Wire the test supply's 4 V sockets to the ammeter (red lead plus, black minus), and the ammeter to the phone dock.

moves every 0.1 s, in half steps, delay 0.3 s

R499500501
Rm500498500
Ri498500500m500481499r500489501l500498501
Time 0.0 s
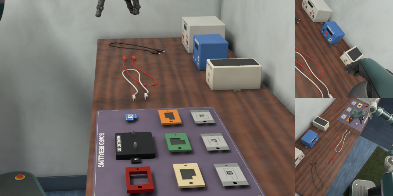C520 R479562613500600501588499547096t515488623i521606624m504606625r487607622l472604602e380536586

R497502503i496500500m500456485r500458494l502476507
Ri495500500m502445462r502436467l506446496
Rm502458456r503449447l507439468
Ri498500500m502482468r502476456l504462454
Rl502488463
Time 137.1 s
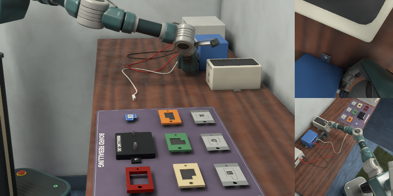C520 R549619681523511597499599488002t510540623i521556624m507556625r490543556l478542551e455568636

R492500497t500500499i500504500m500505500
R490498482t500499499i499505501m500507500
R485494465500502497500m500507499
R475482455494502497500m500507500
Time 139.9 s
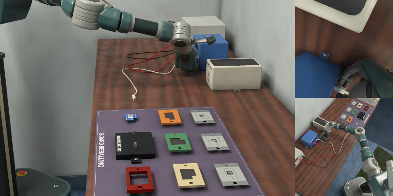C520 R548619681523514596501599485013t515533624i524561625m506559625r490540566l478539560e452566633

Rt500501500i500499500m500499500
Rt502519493i498491496m499492496r500500499l501501499
R494498503t505536481i496483491m498485490r500500497l501500497
Rt508546470i495477487m498478485
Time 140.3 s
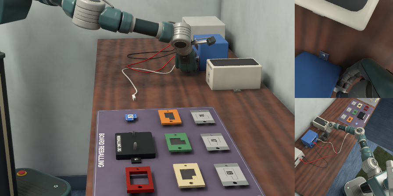C520 R548619682523514596501599485006t515535625i524556626m507555626r490540566l478539560e452566633

Rt507544471i495477488r500500497l501500497
R494496500t507544472i495476488m495477486r500500497l501500497
hold
R493498501r500500497l500500498
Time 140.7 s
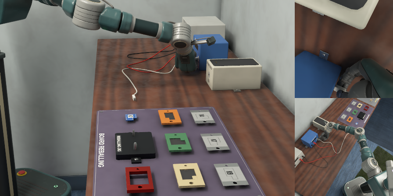C520 R548619682523514596501599486002t515539624i524555625m508555625r490540563l479539557e452566633

Ri495475487r500501497l500500498
hold
R496498501r500501498l500501498
R503498503
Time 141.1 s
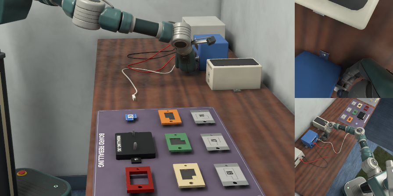C520 R548619682523514596501599486002t515539624i523556625m506555625r490541559l479539554e452566633

R507498505r500501498
R510496505501502499500
R512496505m498477485l500501499
R514496506r499501499
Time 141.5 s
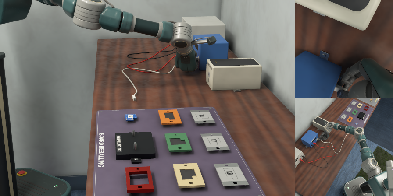C520 R548619682523514596501599485001t514539624i523556625m506555625r490542557l479540552e453566634

R514496506
hold
hold
R501496501t504525489i498487495m499488494
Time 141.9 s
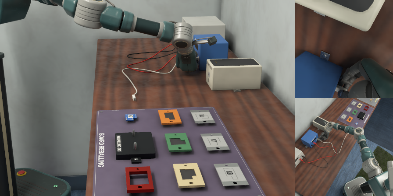C520 R548619682523514596500599486001t513539624i523555625m506555625r490542556l478541551e454566635

R492498500t501500500i500500501m500499500
R490498498t500499500i500501500m500501500
Rt500499500i500502500m500502500
R493496501t500500499i500502499m500502499
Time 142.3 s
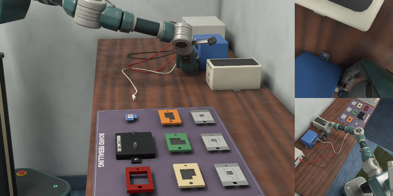C520 R548619682524513596501599486004t513537624i523556626m506555626r490542556l478541551e453566634

R493498498t500499499i500503499m500503499
R490496482t501494500i500506500m500506500r500500503l500500502
R485490465t501495501i500506500m501507500r500499504l500499503
R475478458494500500500t502496501i501504500m501507500r500498507l501498504e492500491
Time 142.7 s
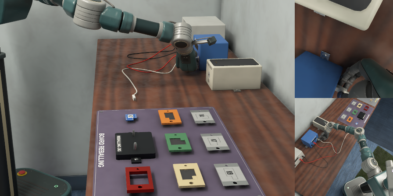C520 R548619682524513596501599486008t513536623i523560625m506558625r490542556l478541551e453566633

R471468464486500499500i501500500m500503500l501499505
R470462479476500497500t501500500m500499500r500500504
R474464489470498497500i500498500r500500502l500500503
R475464496473498497500m500498500r500500502
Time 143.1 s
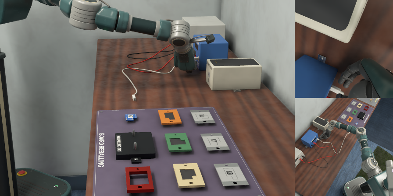C520 R545615674524518595501598481019t515531624i524564625m507565625r490540562l479539556e447565629

R477468499479500497500
R486482499487500498500l501500501
R492494500r500500501
hold
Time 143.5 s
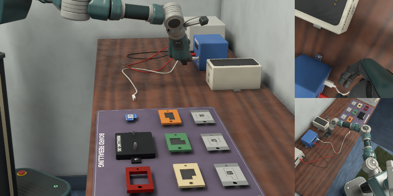C520 R539608673524537590504592461017t515531624i524562625m506563625r490541565l478539559e442556624

R497500500
R494498497500502500500t500498500i500502500m500502500
R482488484493508501500
R468476467484518501500
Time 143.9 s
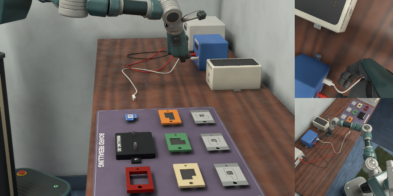C520 R539608672524537590504592461017t515531624i524562625m506563625r490541566l479539559e442555624

R450470448476530503500
R441470437467538505500e450450478
R438474432463542509500
R438480432464544514500
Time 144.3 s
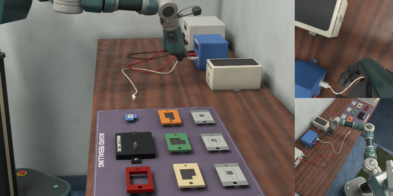C520 R534604666535547581497587451020t515529624i524564625m506565625r490541566l479539559e434549620

R443488433465546518500
R444494435465546521500e504444513
R447498435468546524500e516454518
R448500436470546527500e527462521
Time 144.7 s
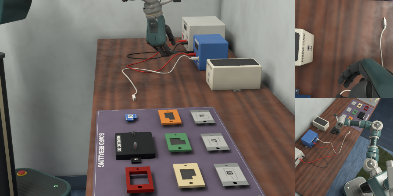C520 R521601648551572547466567434021t515529624i524564625m506565625r490541566l479539559e425535618

R448504436473548530500e537472523
R451508437474548531500e544482525
R451514434477546534500e550492525
R451520431482546537500e555502526
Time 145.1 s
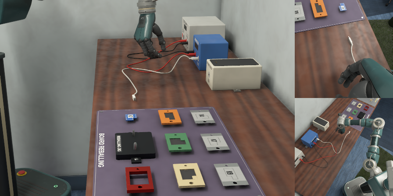C520 R510602632545589512433542439021t515529624i524564625m506565625r490541566l479539559e427525621

R450530427485546537500e560514524
R450540427488544538500e561528523
R455548435493538534500e561538523
R463550447496530525500e553544520
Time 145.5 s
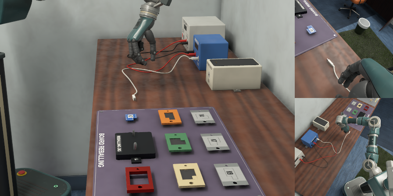C520 R499607616519598489408513463021t515529624i524564625m506565625r490541566l479539559e435524626

R472546463496516514500
R481538476498506504500
R488522489
hold
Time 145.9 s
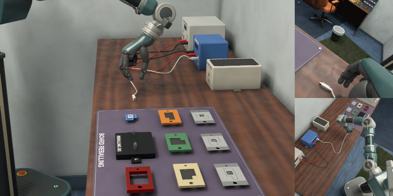C520 R492617606500599484402497480021t515529624i524564625m506565625r490541566l479539559e443530628

hold
hold
hold
hold
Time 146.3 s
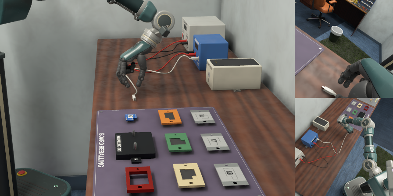C520 R491619605500599484402497480021t515529624i524564625m506565625r490541566l479539559e444531628

R499502499
hold
R497502500
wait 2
R497510494
R498518486501500501500
R500524482
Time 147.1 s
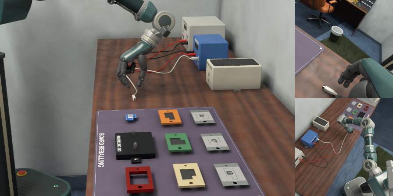C520 R492619605500599484402497480021t515529624i524564625m506565625r490541566l479539559e444532628

R500528482
R498528489
R497524494
R497516497
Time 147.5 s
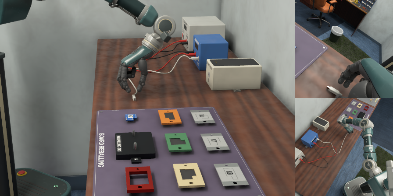C520 R492624602500599484402496480021t515529624i524564625m506565625r490541566l479539559e447535629

R496512498
hold
hold
hold
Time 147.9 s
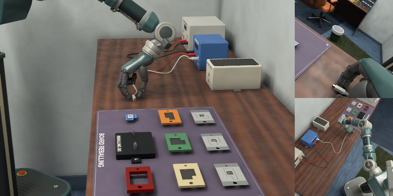C520 R493628601500599484402496480021t515529624i524564625m506565625r490541566l479539559e448537630

Rt500505500i500495500m500496500
hold
Ri500495500
Rt500506500i500495500m500496501
Ri500495500m500496501
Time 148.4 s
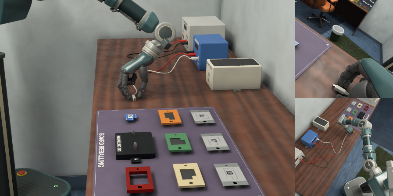C520 R493628601500599484402497480016t515531625i524561625m506562625r490541566l479539559e448537630

Rt500505500i500495500m500496501
Rt500505500i500494500m500495500
Rt500501500i500499500m500495500
Rt501505498i499497498m500499499
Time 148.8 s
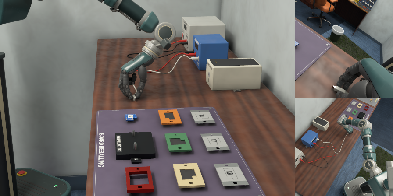C520 R492628601500599484402496480006t515535625i524555626m506557625r490541566l479539559e448537630

Rt501512496i498495497m499497498r500500498l500500498
Rt502518494i498492497m499495497r500500497
Rt502517494m499493497l501500497
Rr500500497
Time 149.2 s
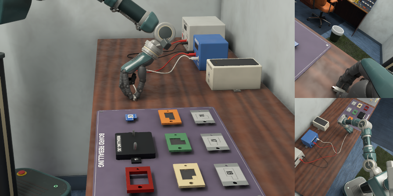C520 R492628601499599484402496480005t515536625i524555625m506556625r490541566l479539559e449537630

Rr500500497l501501498
Ri498491496l500500498
Rr500500497l500500498
hold
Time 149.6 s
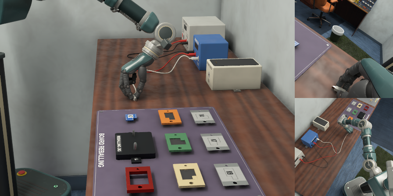C520 R492628601500599484402496480003t515538624i524555626m506556625r490541561l479540555e449537630

R498498504500496494500r500501497l500501498
R502486509504488486500
R506476516505478476500
R514472522509468468500t502513496i498493498m500494498r500501498l500501498e446472473
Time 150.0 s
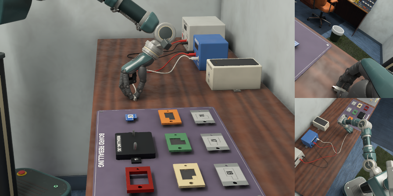C520 R493628601501599484402498479003t515537624i524555625m506556625r490541559l479540553e448536630

R521474527513462461500t501511496i498494498m500496498
R527478527518460460500
R528482526522460461500r500501499
R530488524526458463500
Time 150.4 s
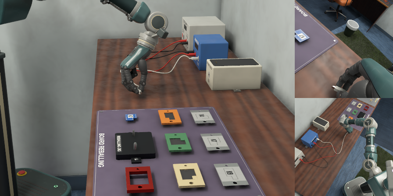C520 R497622606525597494411521460004t515537624i524555626m506556625r490542557l478541551e435529624

R531490523529458466500m500495498
R532492520531460469500t502513496i499492497m500494498
R536492519536460471500t502512496i499493497m500495498e471566477
R537494520535460474500t502511497i499494498e485584481
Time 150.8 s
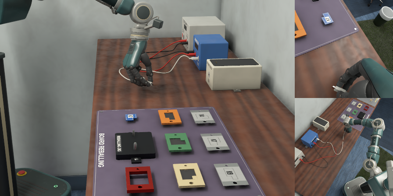C520 R505619612548585522436551443004t514537624i524555626m506556625r490543556l478541551e421529618

R540496520538458476500t502513496i498494498e508588490
R543500523539458481500t502515495i498493497m499494497e534588502
R543500523539460484500t502516495i498491497m499493497
R541502525536464489500t502513495i498492497m500494497
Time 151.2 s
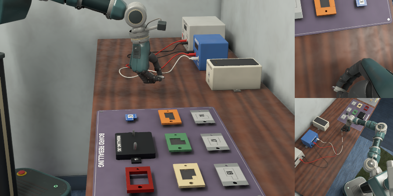C520 R515616619550561562469579447004t515537624i524555626m506556625r490543556l478541551e416544614

R532504520532472493500t502515495
R521506514523478496500t502511496i498494497m500495498
R508504506513486496500
R500502503i499494498
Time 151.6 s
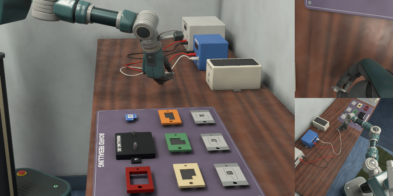C520 R523615624537541583484591462003t514537624i524554626m507556625r490543556l478541551e426559617

hold
R496500501500500500500
hold
hold
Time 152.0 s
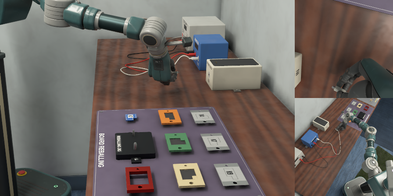C520 R525616625533536588488593466004t515537624i524555626m506556625r490543556l478541551e431561619

hold
R491500502 B500499500
R490500504 B499498500
R488502505 B499496500
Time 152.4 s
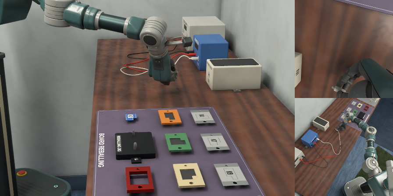C520 R525615625532536588488593466004t515537624i524555626m506556625r490543556l478541551e431561619

R487500506 B499495500
R484500506 B500493501
R480498507 B500492501
R478498509 B499491501
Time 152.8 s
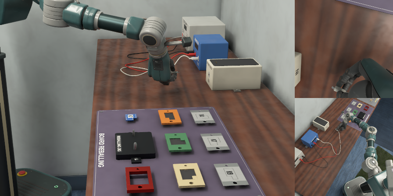C520 R525616625532536588488593466004t515537624i524555626m506556625r490543556l478541551e430561617

R474498510 B499490500
R471498510 B499488500
R471498510 B499487500
R475500514 B499487501
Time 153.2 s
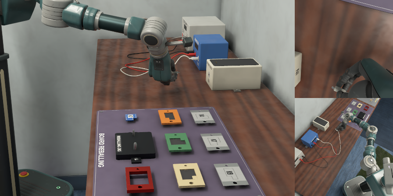C520 R525616626532536588488593466004t515537624i524555626m506556625r490543556l478541551e427560613

R474502516 B499486501
R471500515 B499485501
R469500517 B499485501
R469502517 B499485501
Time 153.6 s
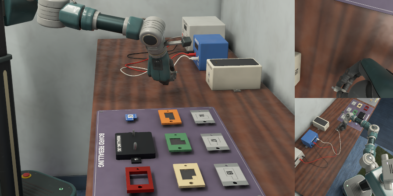C520 R524616625532536588488593466004t515537624i524555626m506556625r490543556l478541551e426559608

R469500517 B499485501
R468500515501502501500 B498484501
R469500517e496510501 B498484501
R468502518 B498484501
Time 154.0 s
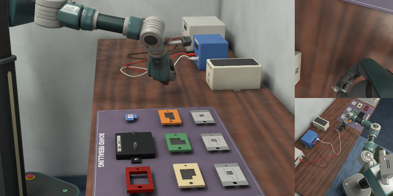C520 R524616625532536588488593466004t515537624i524555626m506556625r490543556l478541551e425558603

R468502518 B499484501
R469500517 B498484501
R471500515e503484500 B498485501
R471500515e510456499 B498485502
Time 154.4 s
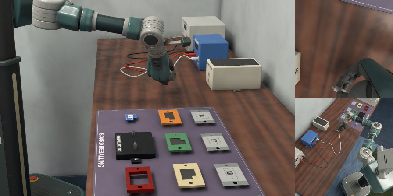C520 R524616625532535588487594467004t515537624i524555626m506556625r490543556l478541551e424559598

R468500515 B499485501
R468500510499502499500 B499485501
R467500503e526410508 B498487500
R462496499i498493497e526418511 B498489499
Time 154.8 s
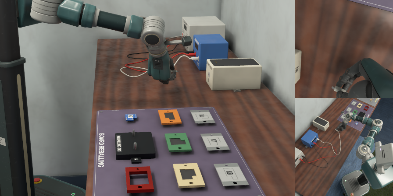C520 R524615627530535589488594467004t515537624i524555626m506556625r490543556l478541551e427551594

R464492505t502513496i498492497m499494497e526448511 B498490499
R468490510t502510497i498493498m499495498e528466510 B498490500
R471494504i499494498e526476508 B498489502
R477496502e524488505 B499490502
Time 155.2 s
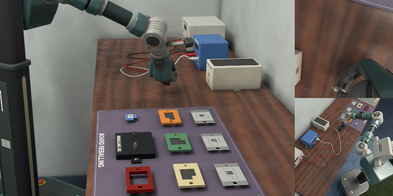C520 R524616626531535589488594467004t515537624i524554625m506556625r490543556l478541551e433533593

R482496498e525496504 B500491502
R483494496e522496504 B500492501
R483494496e524502503 B500493501
R486494494e521508500 B500495501
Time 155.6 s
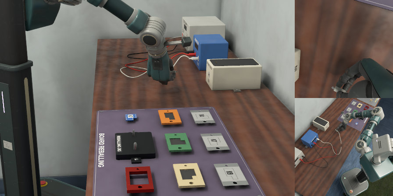C520 R523616627530535589488594467004t515536624i524554626m506556625r490543556l478541551e438525593

R489494494e521514497 B500497500
Re521516497
R493496490499506499500 B500499500
R493496490
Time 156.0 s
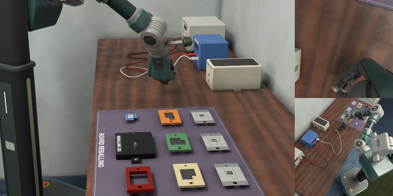C520 R523616627530535589488594467004t515536624i524554626m506556625r490543556l478541551e440521593

hold
hold
R498496504500500500500
R500482506503498500500e535512500
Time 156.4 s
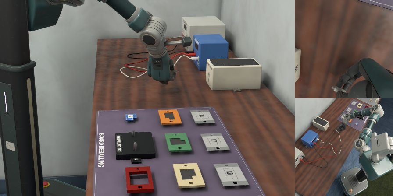C520 R523616627531535588488594467004t515536624i524554626m506556625r490543556l478541551e441521593

R504474504507494499500e540510502
R511494503513488499500e547548490
R521524508521482500500e562590479
R532532514525478501500e579606483
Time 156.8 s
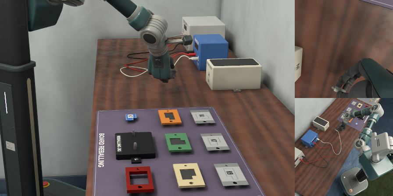C520 R524613627529533590489594469004t515536624i524554626m506556625r490543556l478541551e441518594

R539524516524478503500
R540518515521480503500
R538516512518484502500
R535512509511490501500
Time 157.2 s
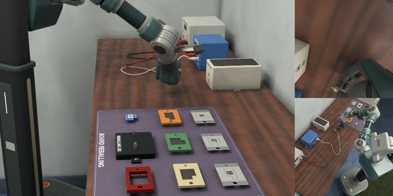C520 R530617629515517597491598484004t515536624i524554626m506556625r490543556l478541551e450533591

R526508508
R512504505t501511497
hold
hold
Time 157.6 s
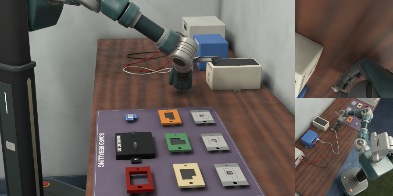C520 R538618630507509599492599492004t515536624i524554626m506556625r490543556l478541551e460542592

R496504504
R498504504
R508506506501500501500
R518510505501500504500
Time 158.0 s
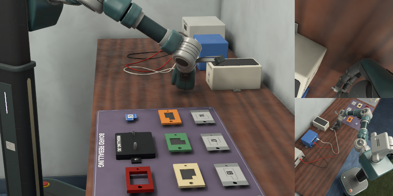C520 R538619630507509599492599492004t514536625i524554626m506556625r490543556l478541551e460542592

R525512504503502506500
R527510506504502507500
R525506507504502504500
R522506507503502503500t501513496i498493497m500495497
